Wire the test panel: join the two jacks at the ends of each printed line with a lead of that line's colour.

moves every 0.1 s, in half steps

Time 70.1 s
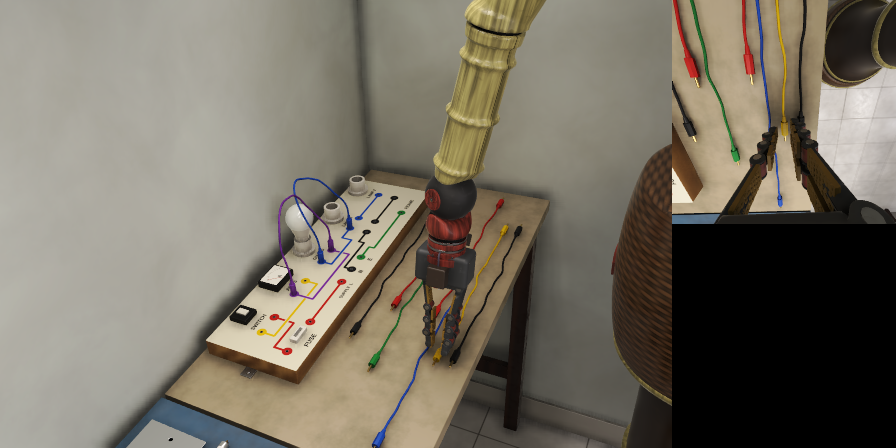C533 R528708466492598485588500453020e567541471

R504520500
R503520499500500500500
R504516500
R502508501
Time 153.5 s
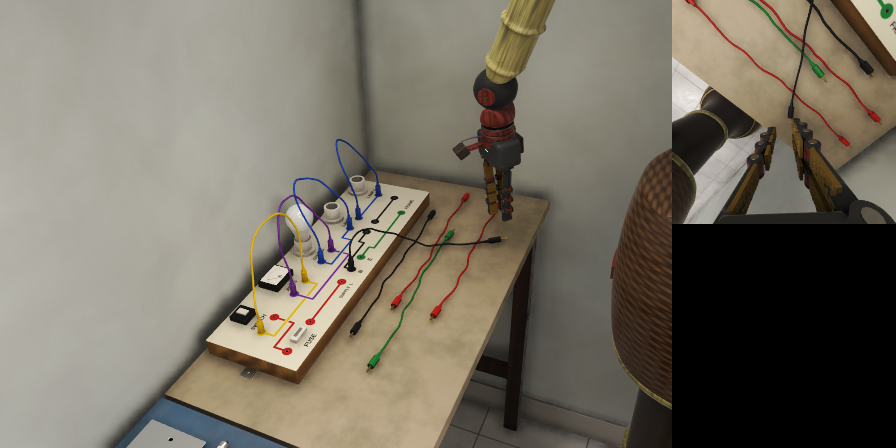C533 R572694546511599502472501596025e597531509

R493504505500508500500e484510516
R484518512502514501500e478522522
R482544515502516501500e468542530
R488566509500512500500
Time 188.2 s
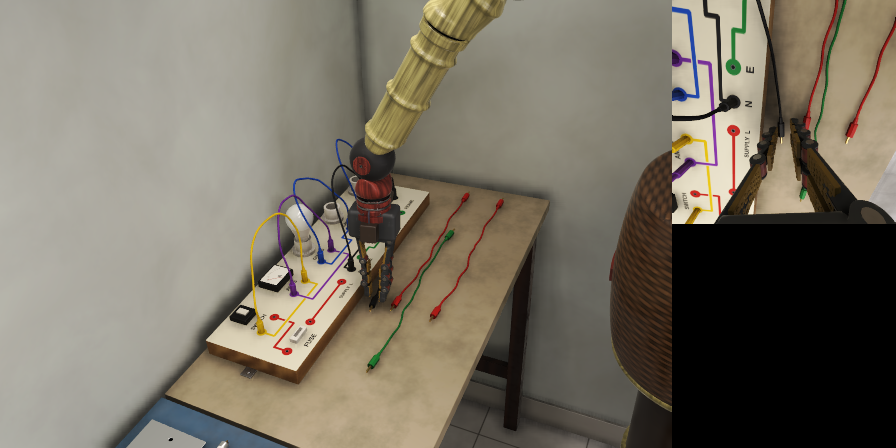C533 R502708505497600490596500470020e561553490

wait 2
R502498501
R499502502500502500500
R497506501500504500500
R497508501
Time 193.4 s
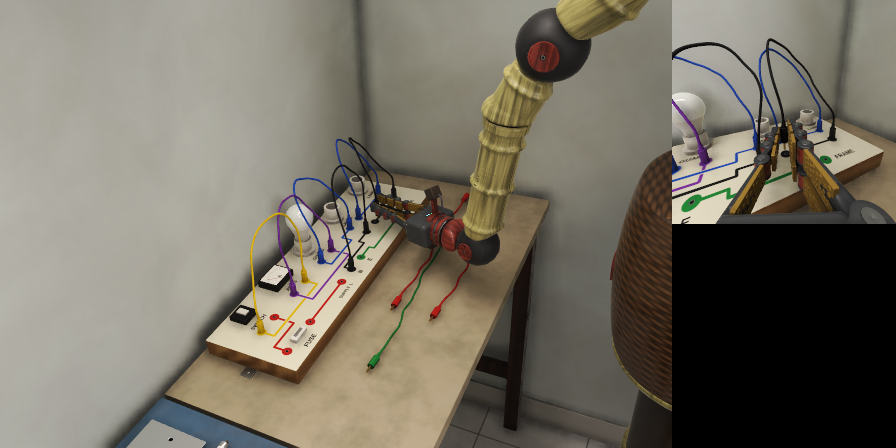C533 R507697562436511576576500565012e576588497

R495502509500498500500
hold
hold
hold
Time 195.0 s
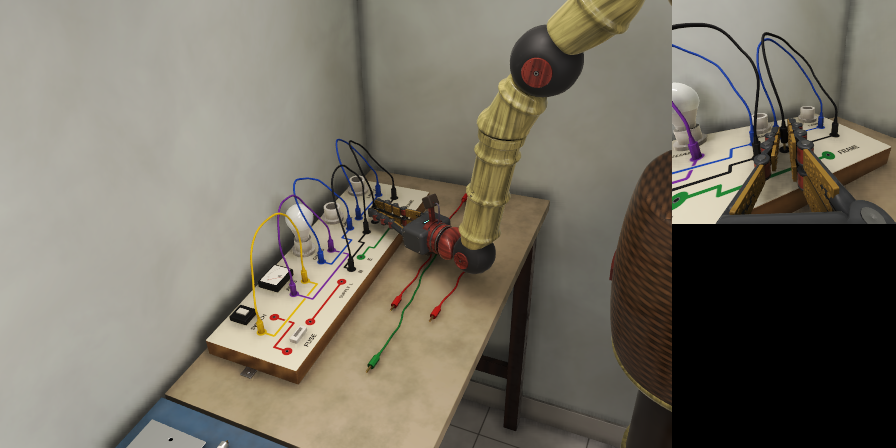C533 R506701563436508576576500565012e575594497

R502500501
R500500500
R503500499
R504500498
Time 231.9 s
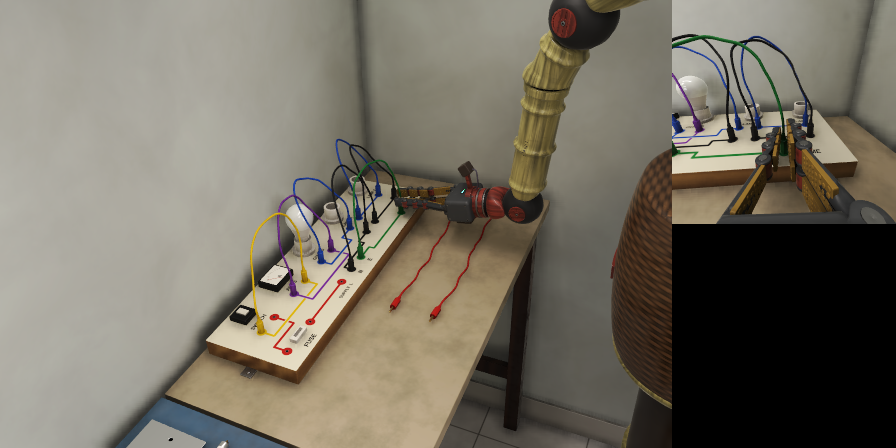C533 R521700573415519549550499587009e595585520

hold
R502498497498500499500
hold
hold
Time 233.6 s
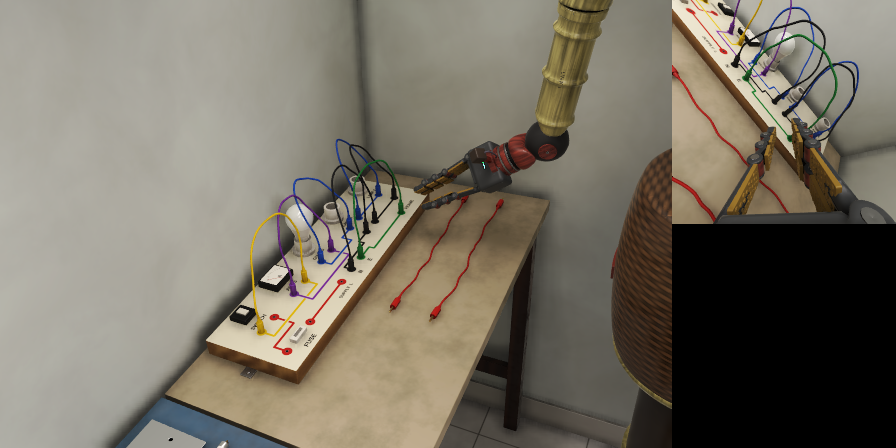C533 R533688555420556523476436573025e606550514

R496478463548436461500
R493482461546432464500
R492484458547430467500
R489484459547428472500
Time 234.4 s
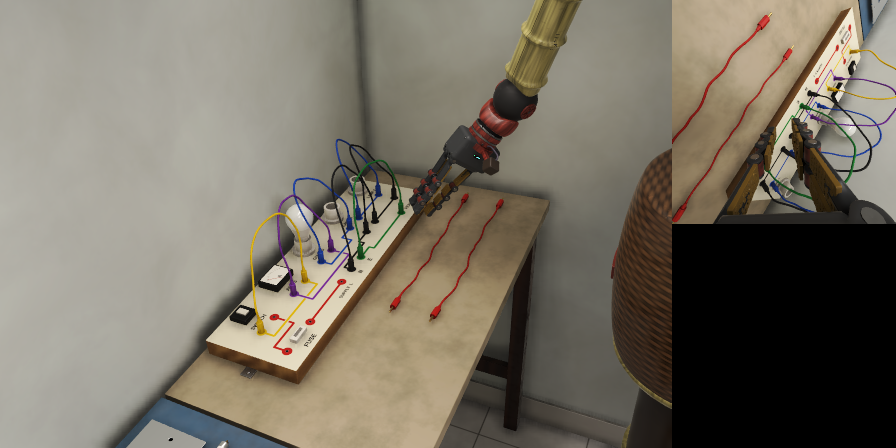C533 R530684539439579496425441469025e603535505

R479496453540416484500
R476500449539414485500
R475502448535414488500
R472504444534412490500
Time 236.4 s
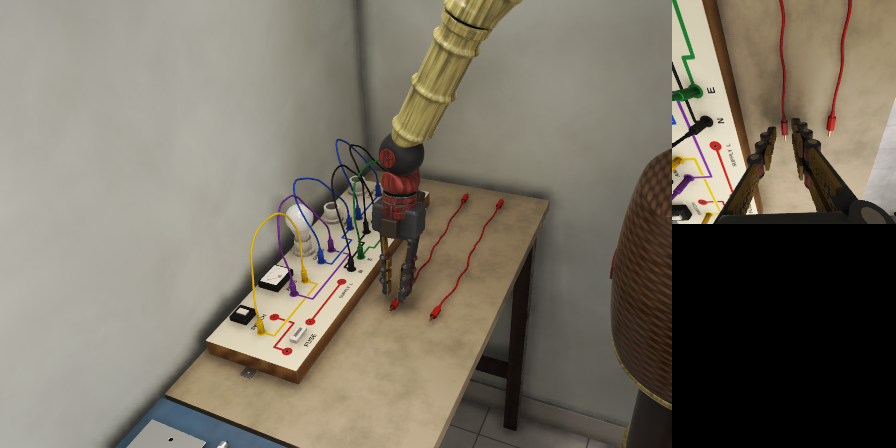C533 R512707504492599485588500452025e568549492

hold
hold
R503496502
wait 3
R503504499500498500500
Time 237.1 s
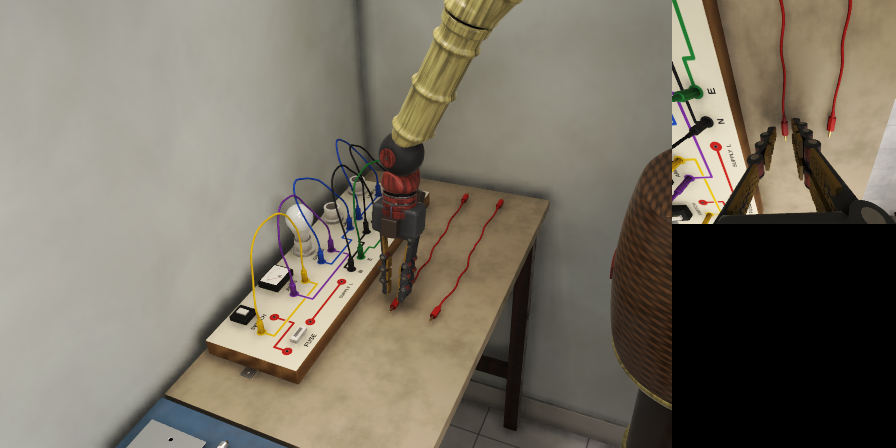C533 R512707504492599485588500452025e568549492

R503510499
R504518498498498499500
R503520499
R503518499
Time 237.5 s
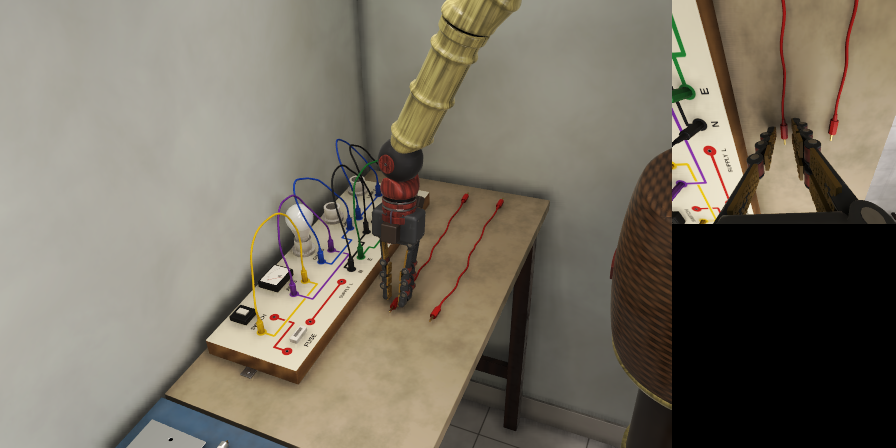C533 R512711503493599484588499453025e566552493

R502510501
hold
R504500500
R504500500499500502475
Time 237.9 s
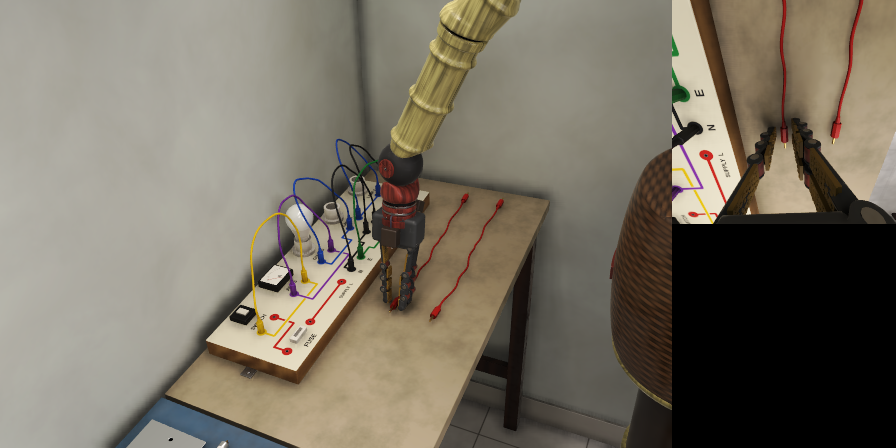C533 R512713503493599485588499453025e566554493

hold
hold
hold
hold
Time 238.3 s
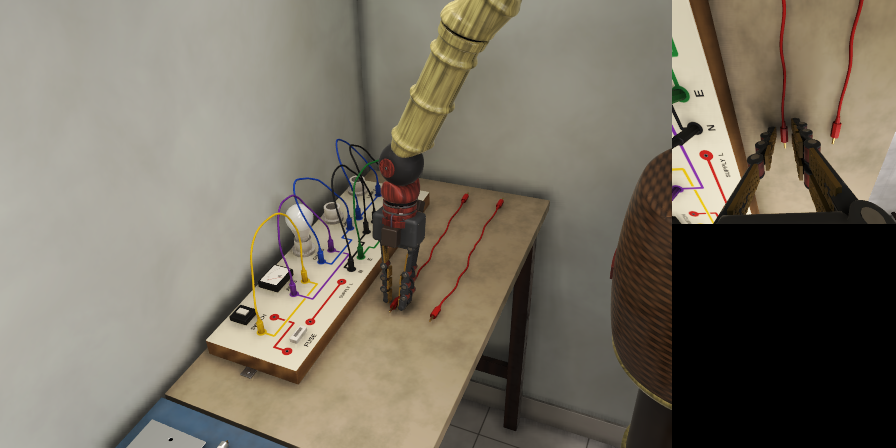C533 R512713503493598484588499453023e566554493

hold
hold
hold
hold
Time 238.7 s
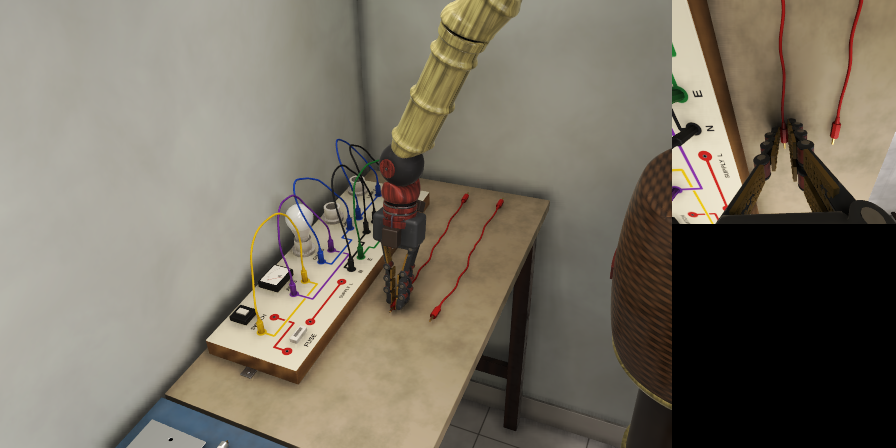C533 R512713503493598484588499453012e566554493

hold
hold
hold
R500474500502498501500
R498452496503494499500
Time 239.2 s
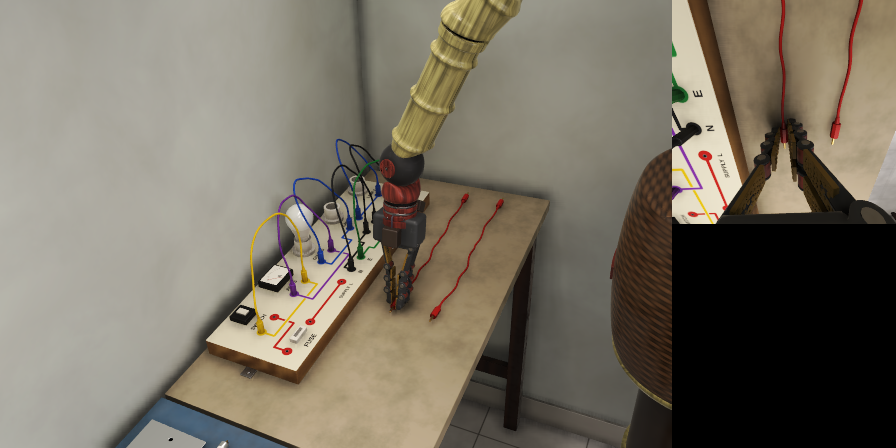C533 R512712503492598484588499453012e567553493

R486432480513480494500
R477430461525464489500
R463438448532452489500
R461454445534450490500
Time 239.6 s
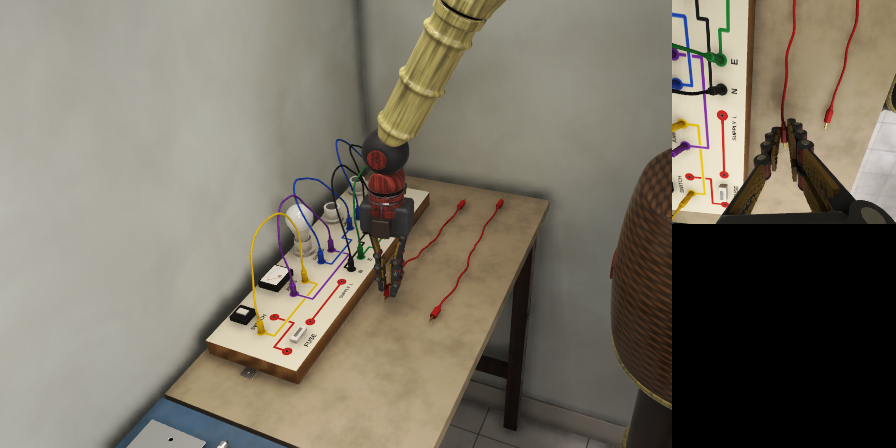C533 R507699497499600498596500473012e565543482

R461466447535448495500
R466470448536448498500
R468474447536448502500
R470476448536450505500
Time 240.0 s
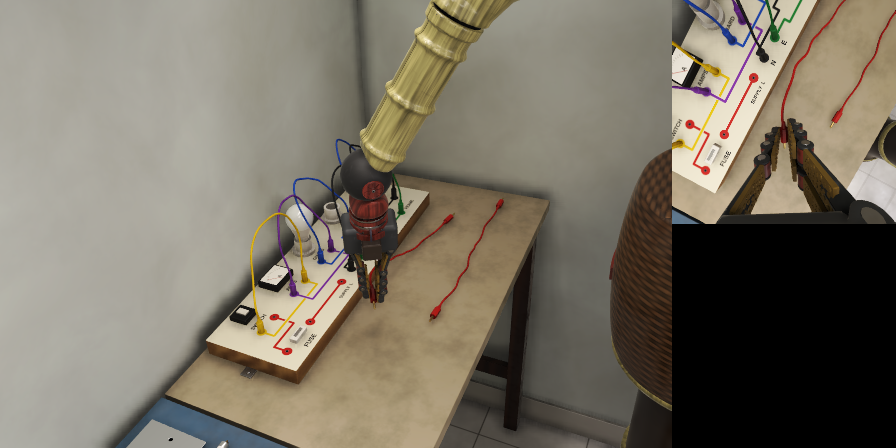C533 R500694486498597522600500510012e563541466

R469478450536450510500
R470482452535450511500e510516436
R469484454536450514500
R470486457537452517500
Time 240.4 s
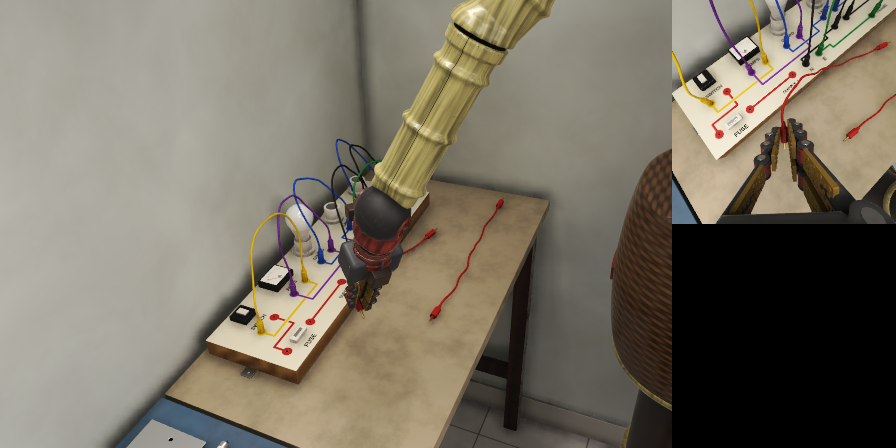C533 R493690476480588542590500543012e567542452

R470490460536452521500
R471494462533454526500
R471498467533454531500
R470500471534456534500
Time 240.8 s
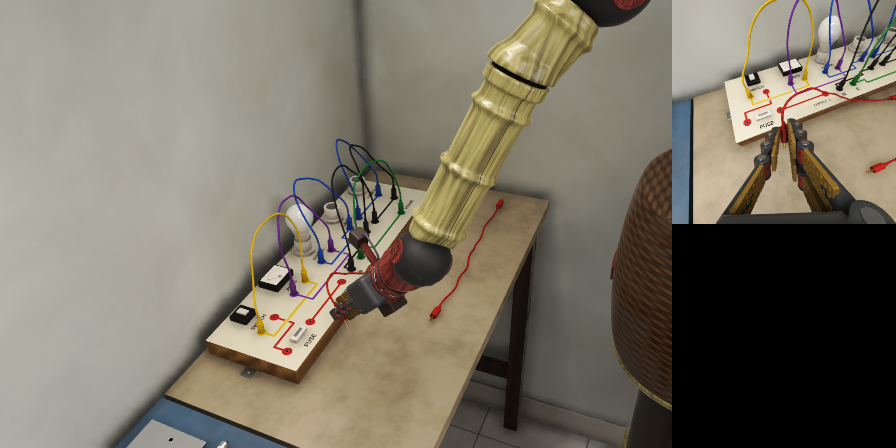C533 R486689468451571550572500570012e576552445

R468506475532458537500
R465508477530460540500
R460512481527460541500
R452514486524462542500
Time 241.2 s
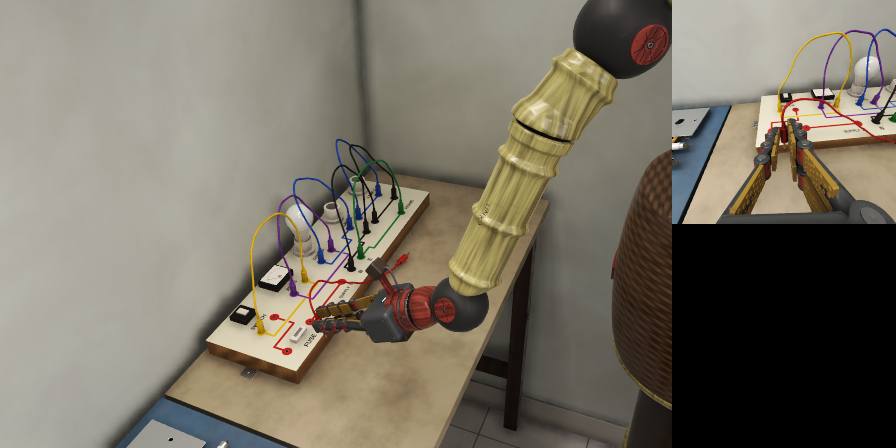C533 R478691463422544544549500587012e580568444

R443516502521468540500
R440518516515476534500
R450518522507486523500
R467516520505494512500
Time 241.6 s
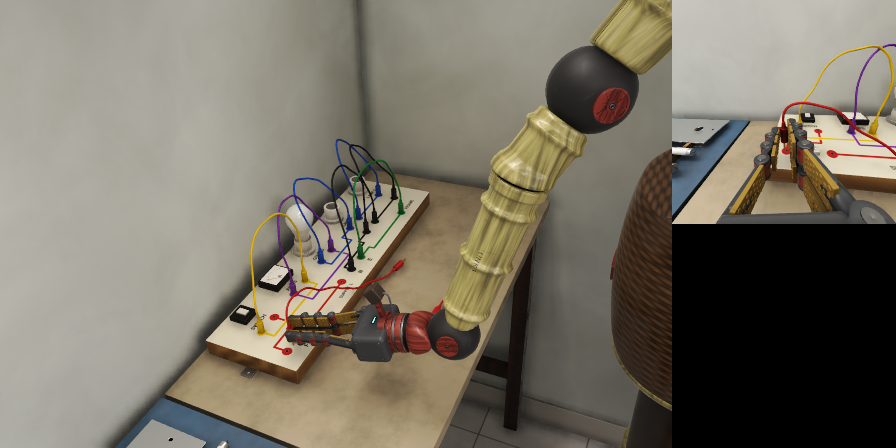C533 R466696463408520532533500594012e575587448

R486506513
hold
R504496505
hold
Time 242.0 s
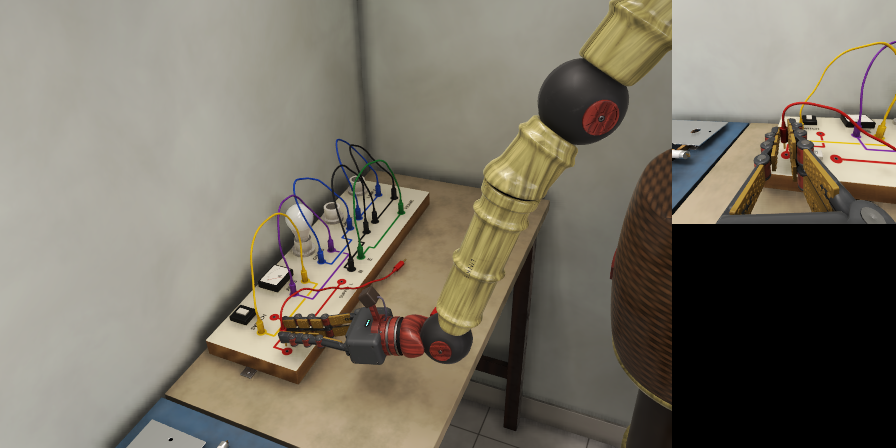C533 R464697464407518532532500595012e573590449

hold
hold
R501504503499500502500
R501512503e482522499
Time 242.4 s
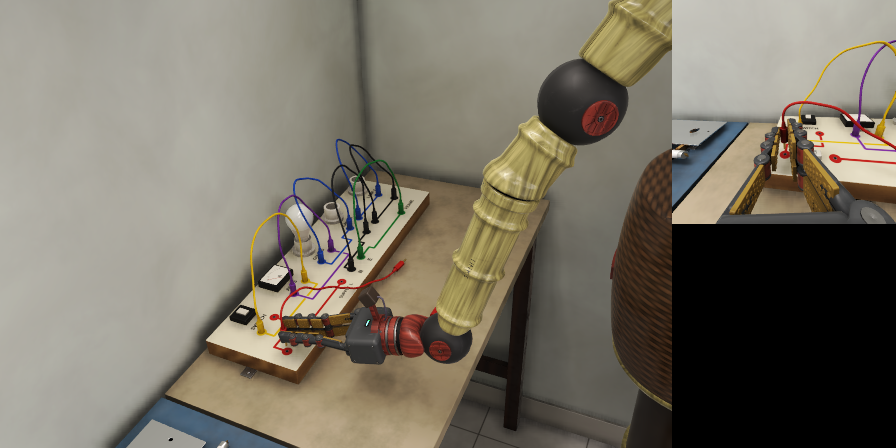C533 R463697464407518532533500595012e573590449

R503516502501500503500e476520498
R502510501e476514498
R502508501e480510498
R503504502e482506499
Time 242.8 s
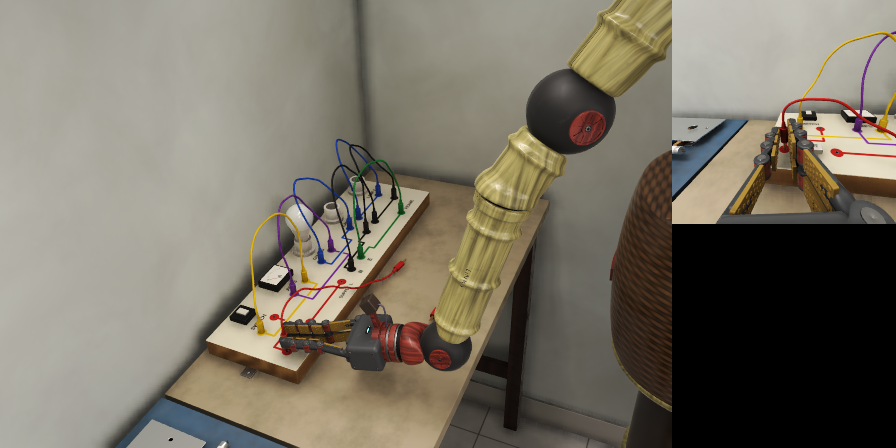C533 R463701465407517532532500595012e569593448

R501500503e482504499
Re484502500
R502500501
R504500500
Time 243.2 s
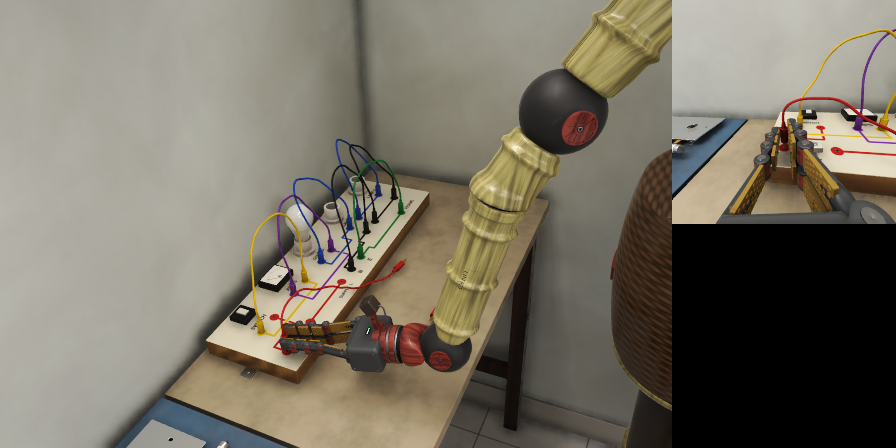C533 R463701465407517532532500595012e567592448

R504502500
R503506502
hold
R503502502498500499500
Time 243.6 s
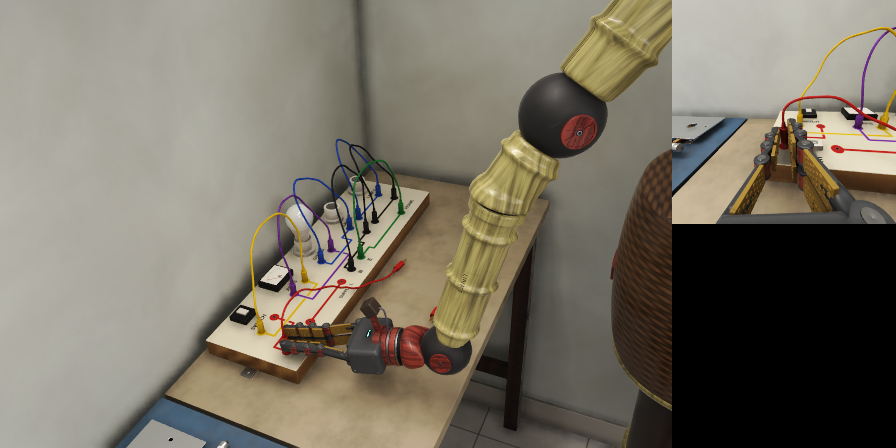C533 R463702465407516532532500595012e567594448

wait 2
R502498501
R502496501500500500510
R502496501500500500507
hold
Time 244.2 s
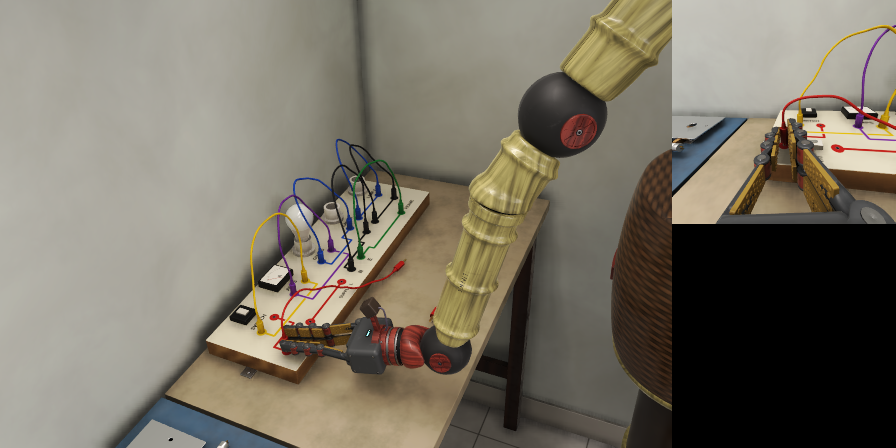C533 R463703465407517532532500595012e567593448

hold
hold
hold
R502496504
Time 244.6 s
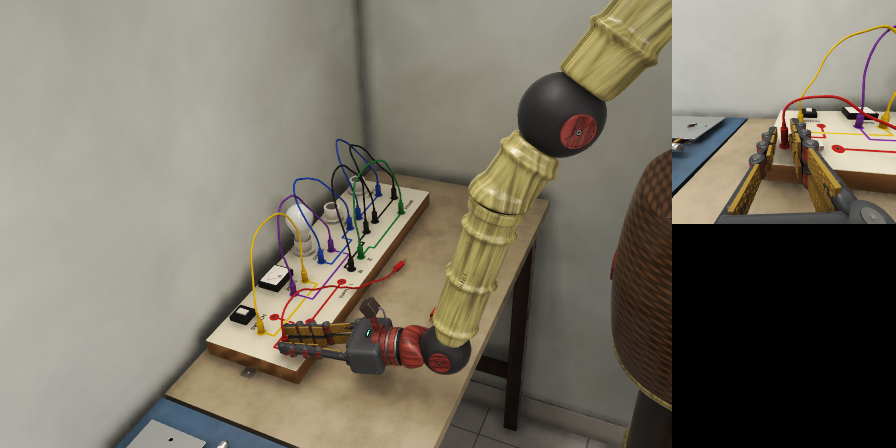C533 R463702465407517532532500595022e567593448

R500488504499500497500
R497478505
R494472506499500497500
R495474504498500496500
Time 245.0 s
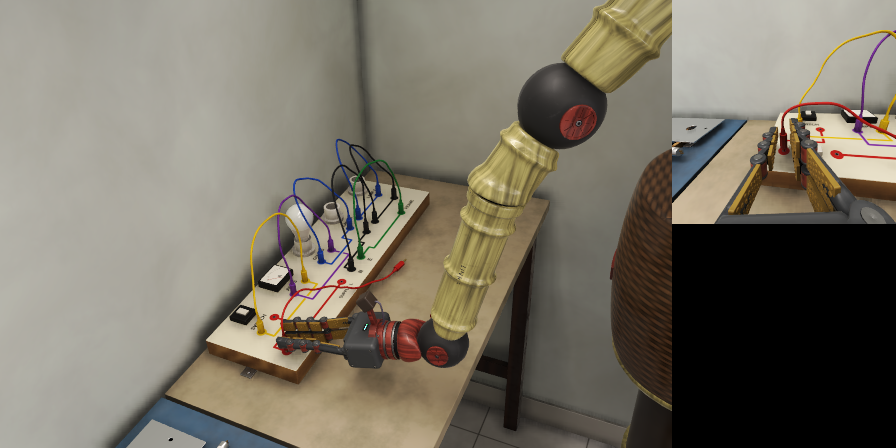C533 R462700465407519532532500595019e567590449

R496480502499500497500
hold
hold
R502496501500500500488
hold
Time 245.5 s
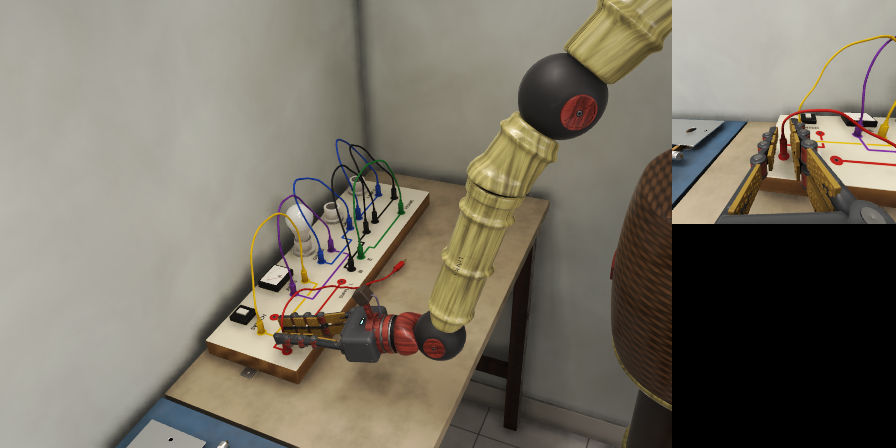C533 R461698466407520532532500595019e567587449

hold
hold
hold
hold
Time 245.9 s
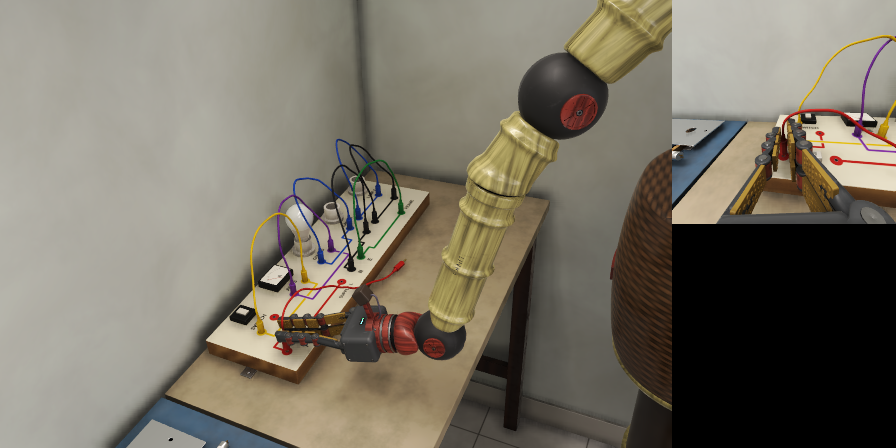C533 R462698466407520532532500595010e567587449

hold
hold
R503496499
R504504500
R505514499
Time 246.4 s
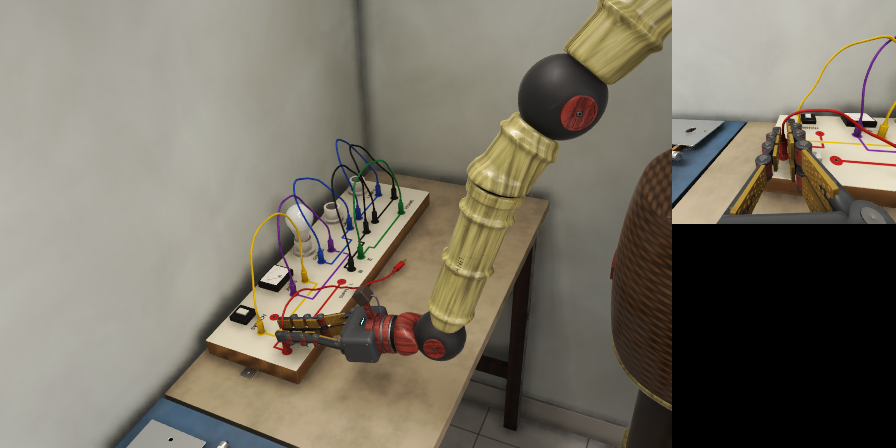C533 R462698466407520532533500595009e567588449

R507526500
R510538499
R512542500
R513540501
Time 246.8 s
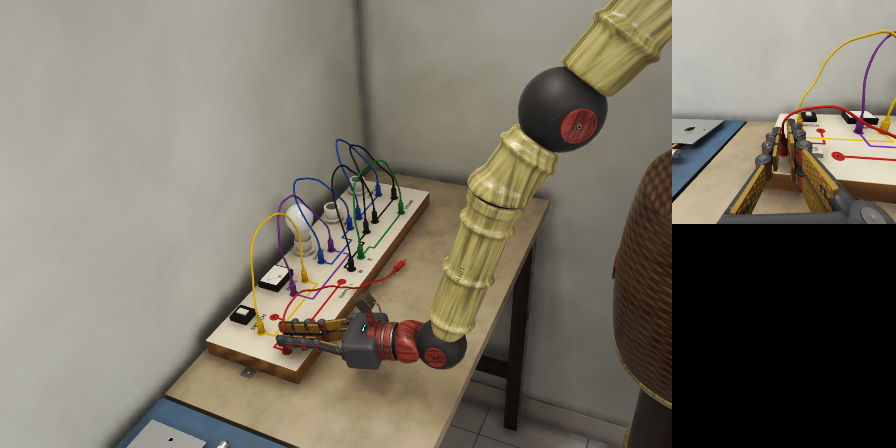C533 R462700465407517532533500594009e566592449

R513540501
hold
hold
R508518502
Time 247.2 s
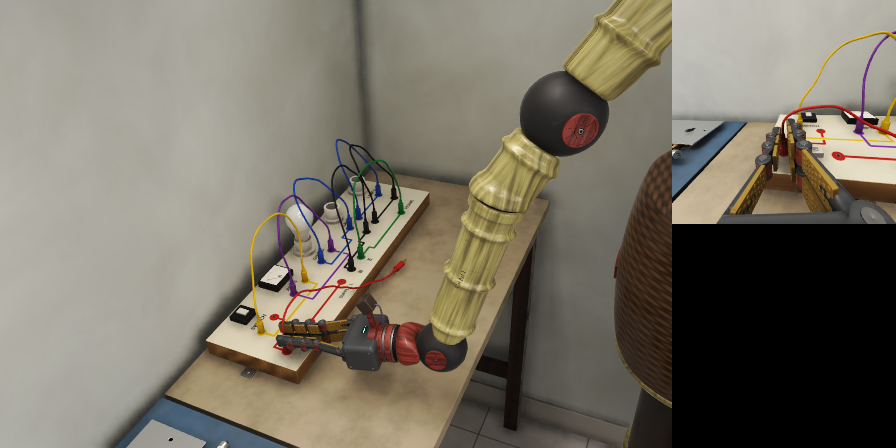C533 R462701465407516532533500594009e566594449

R503500502497498489511
R502496504
hold
hold
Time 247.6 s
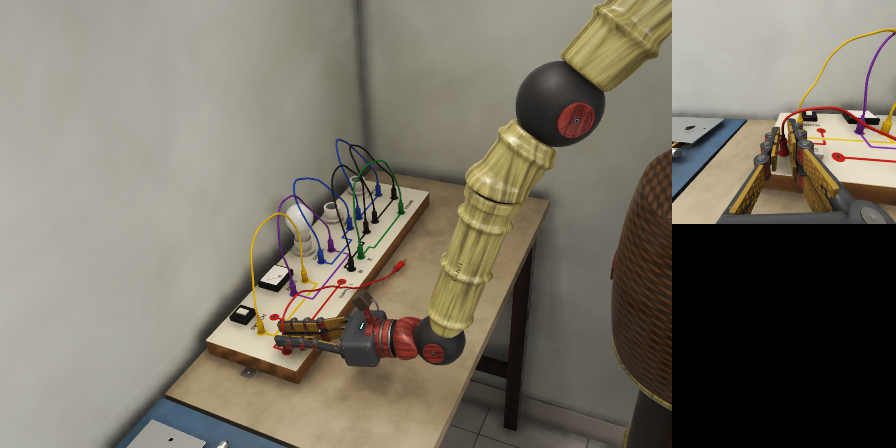C533 R461701466407520532532500595016e566590449

hold
R504494500
hold
hold
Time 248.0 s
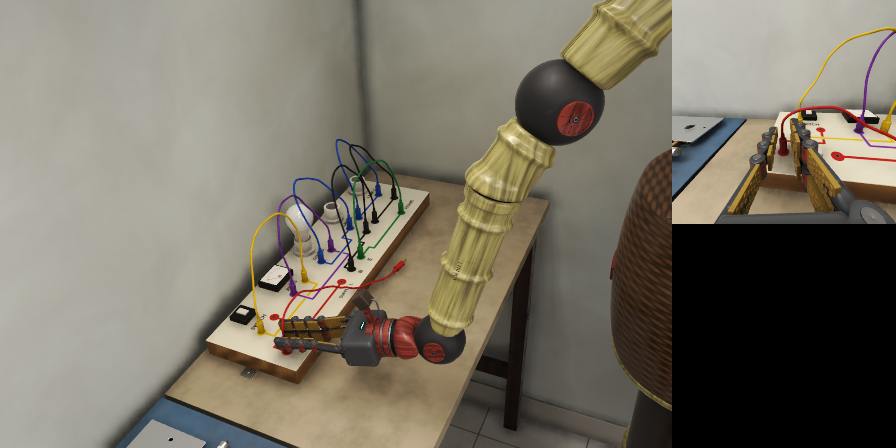C533 R461701466407520531532500595020e566590449

hold
hold
R525492494497502501500
R547486488491506499500
R567476488470516499500
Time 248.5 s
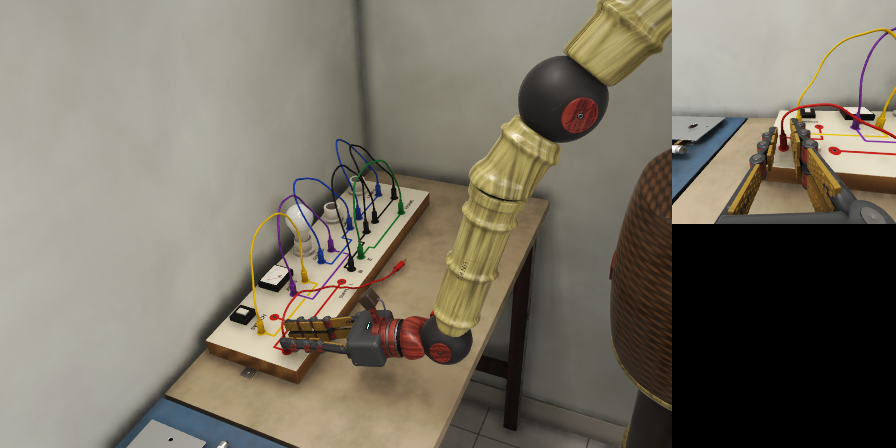C533 R466700465408522532534502594020e568587448

R568466495447528499500
R563466502434536498500
R555468509431542499500
R546470513432546502500
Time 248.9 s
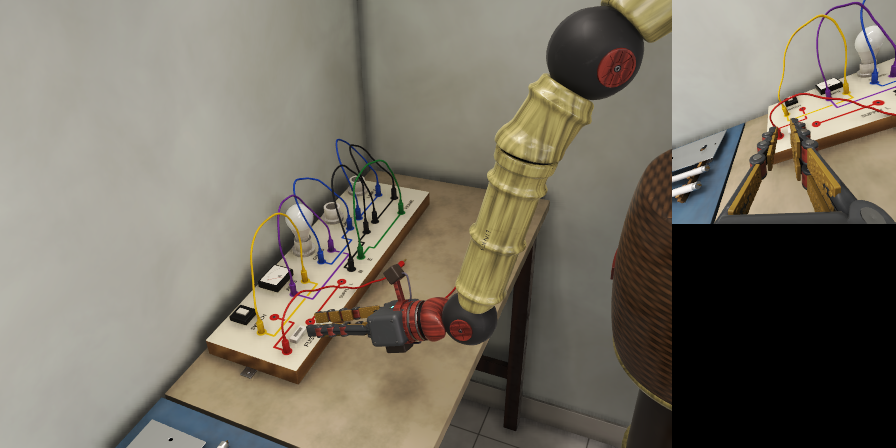C533 R478694465416538540553537576020e574570445

R540470514432550505500
R539472516433554507500
R538472518435556508500
R536474521438560510500
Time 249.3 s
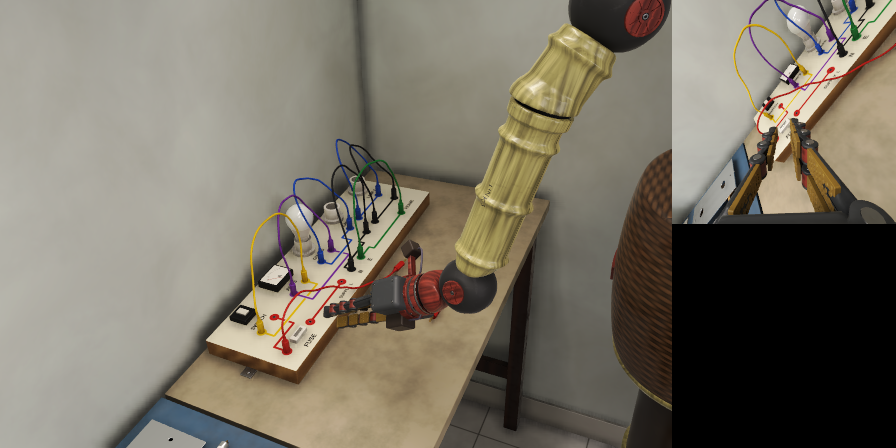C533 R486689468430555546570565530020e580557445

R534476525440564511500
R534480529444566513500
R534482534444568516500
R533486538448572518500
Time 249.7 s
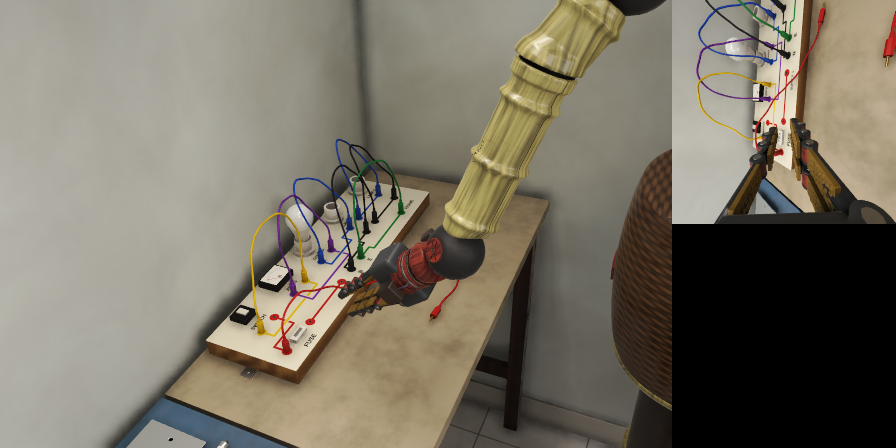C533 R493686473446569549564571471020e583548448

R531486541449576519500
R530490543452578518500
R531492546455580518500
R531494550458582520500
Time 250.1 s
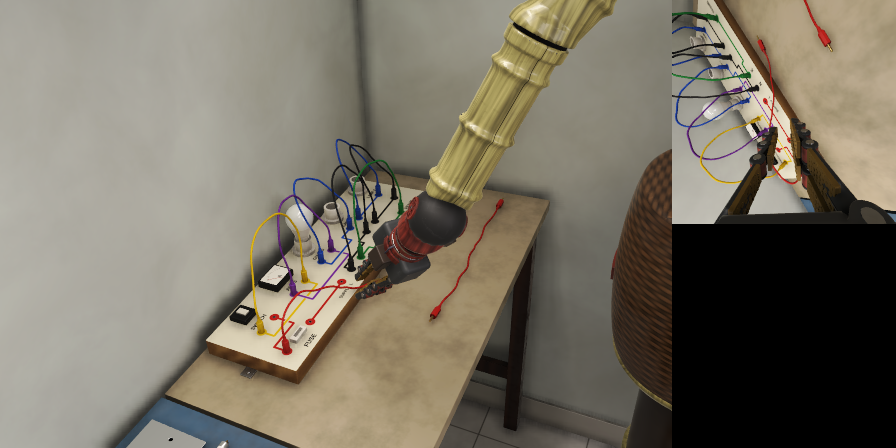C533 R499684481463579548525559423020e583542453

R532494553462582522500
R532496556465584521500
R531498558466586519500
R529500561468588519500
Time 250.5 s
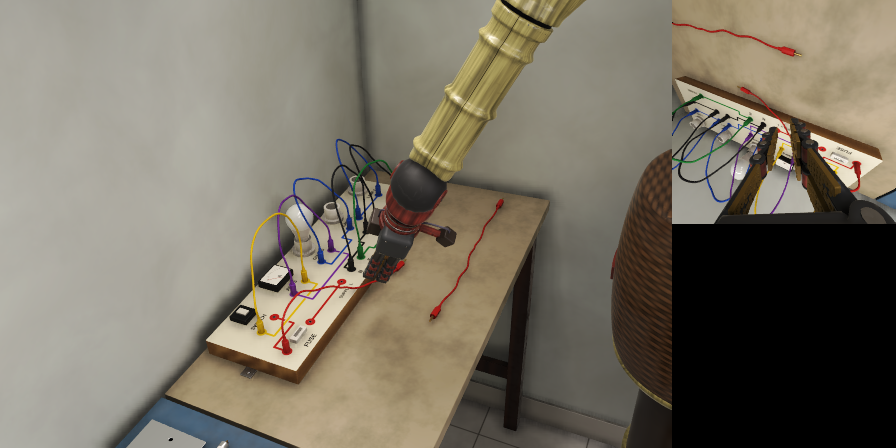C533 R504684492478587544468536412020e582539460

R528504563471588518500
R528504563473590519500
R530506564476590518500
R531506567477590516500
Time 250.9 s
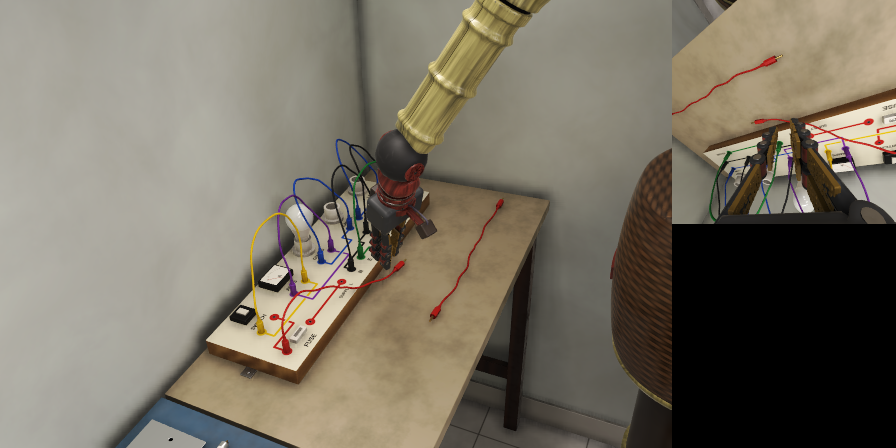C533 R509686505492593535417513445020e580539470

R531512567478592515500
R528516567478592515500
R526522566479592513500
R526532566481594512500
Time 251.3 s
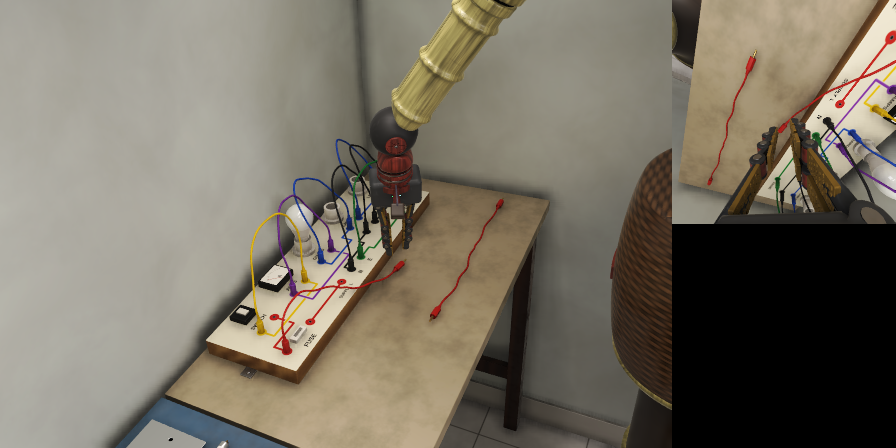C533 R514690518502598521400500506020e578542481

R524544562482590511500
R515562550487574506500
R505572535493552505500
R499566518498530503500
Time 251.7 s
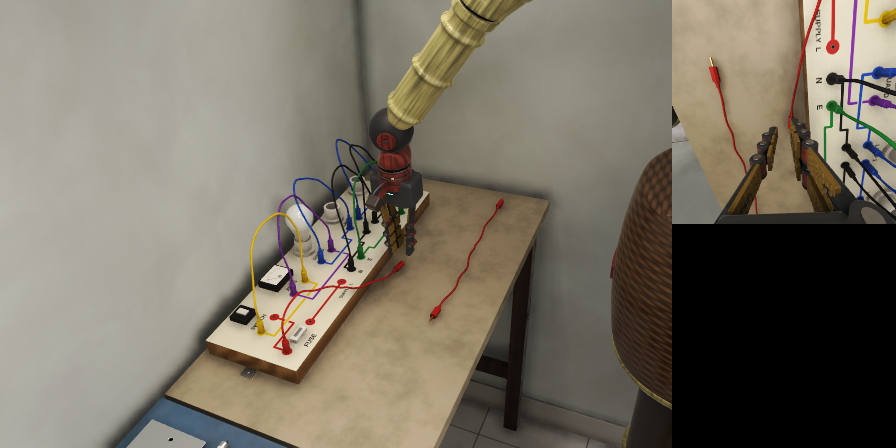C533 R517702529506599509417499556020e574552493

R496544507501512503500
R499520502
R503504499502500501500
hold
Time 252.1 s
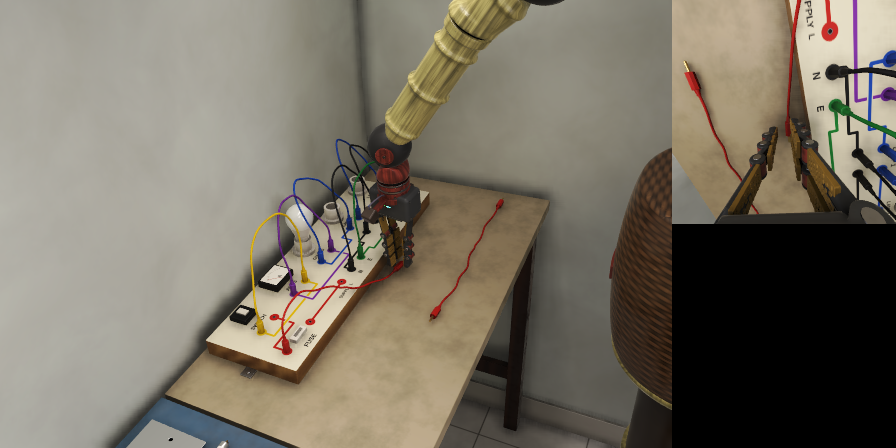C533 R516708530505599509421499561020e572557494

hold
hold
R499488502498498499500
R499482502
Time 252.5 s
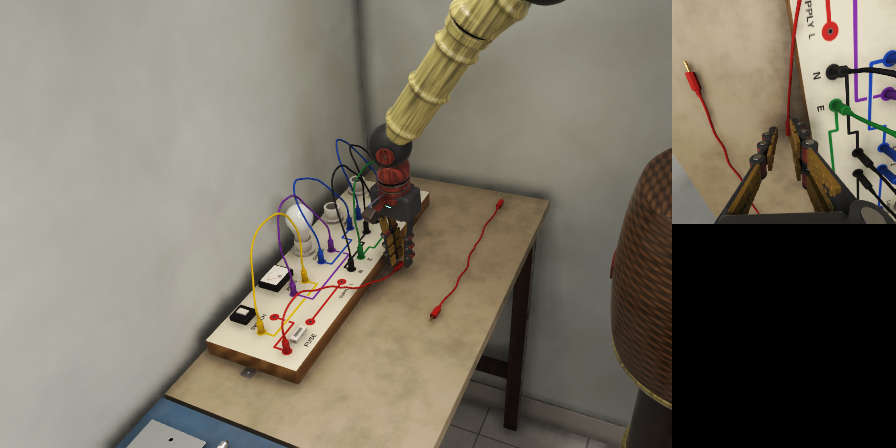C533 R516708530506599509421499561020e572557494

R499488502498498499500
R502502501498498499500
hold
hold
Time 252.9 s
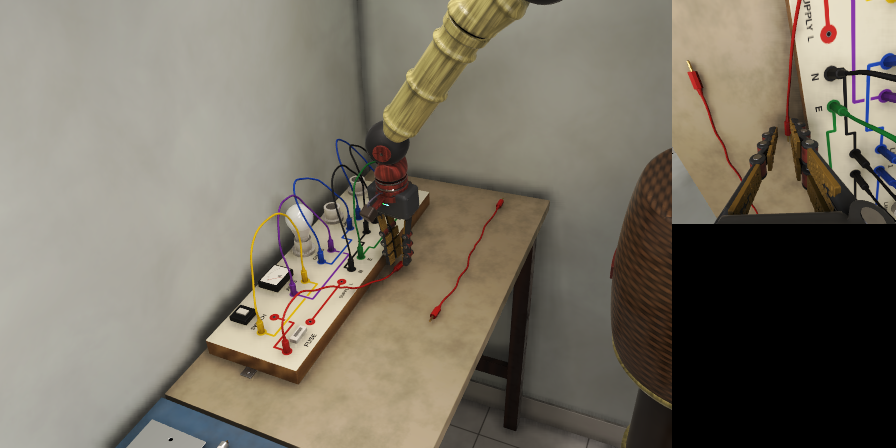C533 R516708530506599508420500560020e571557495

R502496501
hold
hold
hold
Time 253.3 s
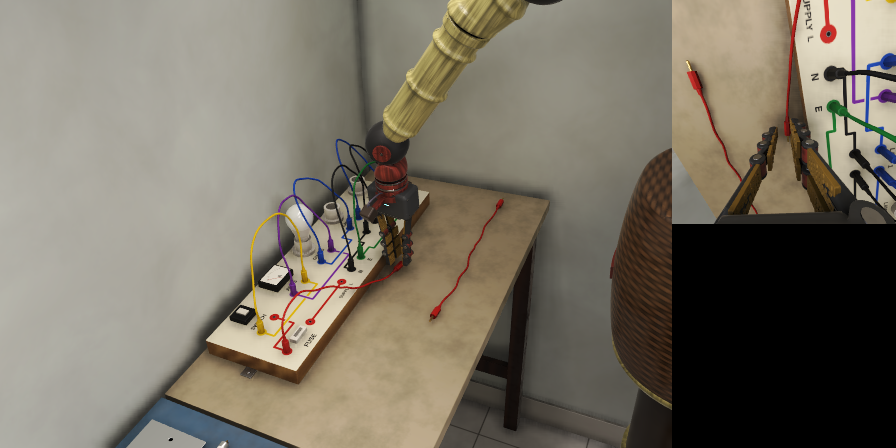C533 R516708530506599508420500560020e572557495

R502498501
R499502502
R498506503501498498500
R498508503
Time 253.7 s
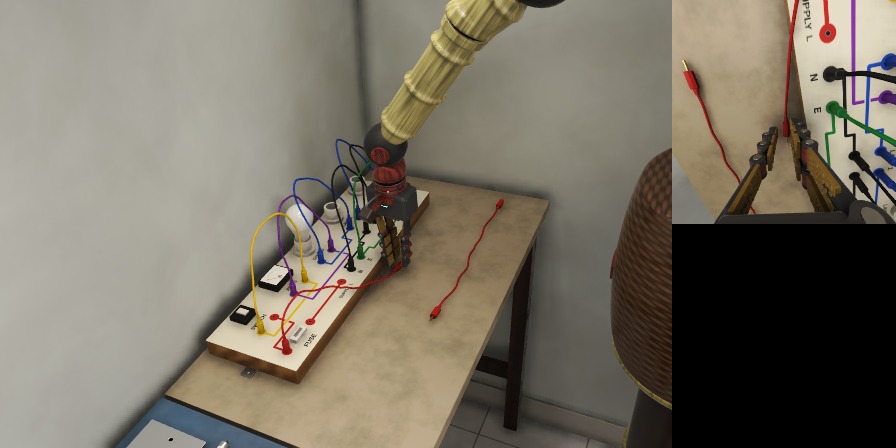C533 R515709531507599508420500559020e571558495

R501508503
R502508501
R502508501
R502508501
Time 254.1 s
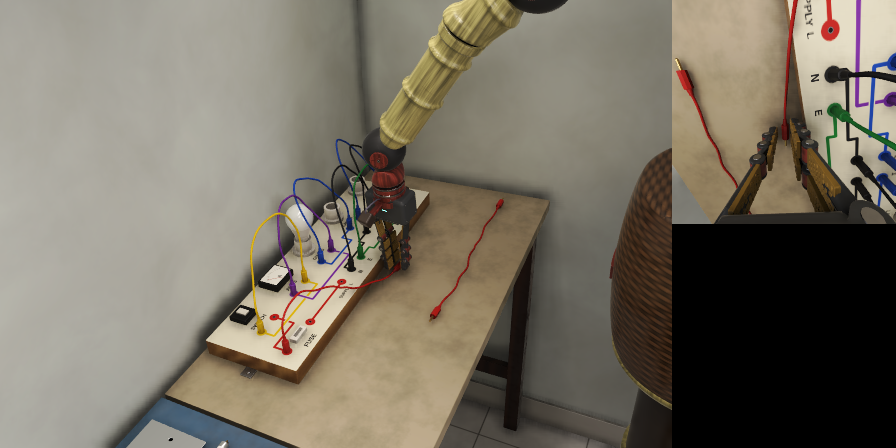C533 R515711531507599508420501559020e570560495

R502508501
R502508501
R503510499
R503508499
